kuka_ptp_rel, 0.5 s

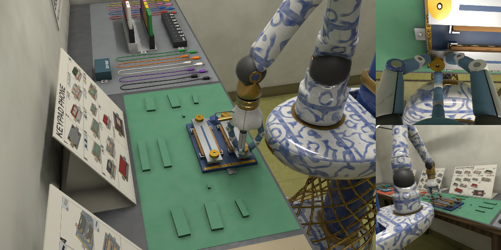R joints -62 13 -50 142 19 31 115, 326 70 54, -1 -1 -100, -48 -88 1, 32, tips 0 -25 146, 20 12 146, -20 12 146. Torso joints 503. Base. Camera 662 822 768, -18 -77 -62, -97 23 -1

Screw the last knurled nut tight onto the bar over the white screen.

PTP_REL {A1 13.39, A2 -2.12, A3 14.38, A4 -0.46, A5 -6.64, A6 -0.48, A7 -55.84}
GRIP(35.1)
SET_index({index_x 1.3, index_y 0.6, index_z 0.0})
